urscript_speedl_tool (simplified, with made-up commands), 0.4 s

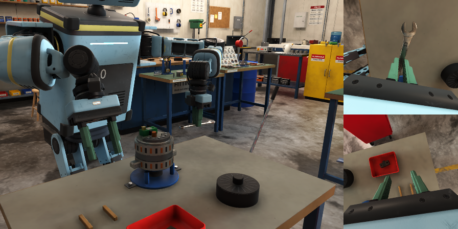R -147 255 601, 28 89 -35, -78 0 -62, 51. L 104 342 1105, 0 100 -1, 53 0 -85, 12. Base. Camera 485, 0 27 96, 100 -1 0

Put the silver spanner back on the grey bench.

right: speedl(in_tool([0.000, 0.000, 0.000, 0.00, 0.00, 0.00]), a=5)
right: rq_move(137)
left: speedl(in_tool([0.035, -0.022, 0.230, 0.01, 0.00, -0.70]), a=5)
left: rq_move(255)
set_base([0.000, 0.000, 0.000])
